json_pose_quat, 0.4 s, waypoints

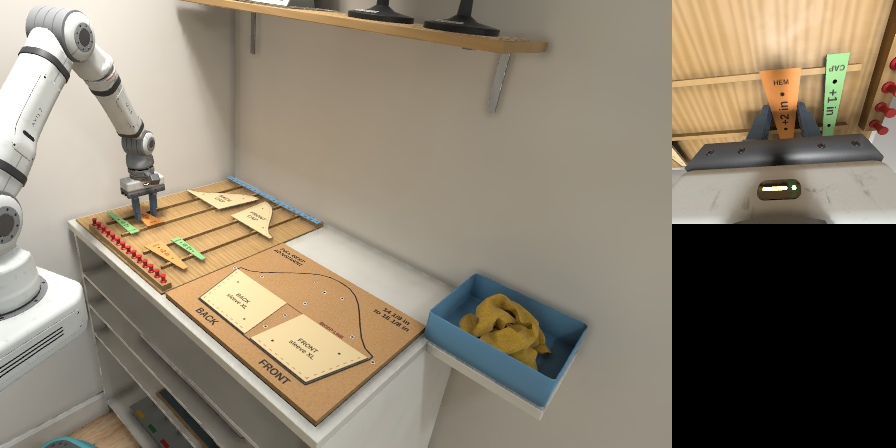R 571 121 30, 0 0 -100, -94 34 0, 37. Base. Camera -355 -787 665, 85 28 -45, 36 -93 10
{"arm": {"position": [0.571, 0.121, 0.030], "rotation": [0.001, 0.575, -0.818, 0.001], "gripper": 0.037}, "base": [0.000, 0.000, 0.000]}

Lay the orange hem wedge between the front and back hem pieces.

{"arm": {"position": [0.565, 0.107, 0.063], "rotation": [0.001, 0.610, -0.792, 0.001], "gripper": 0.023}}
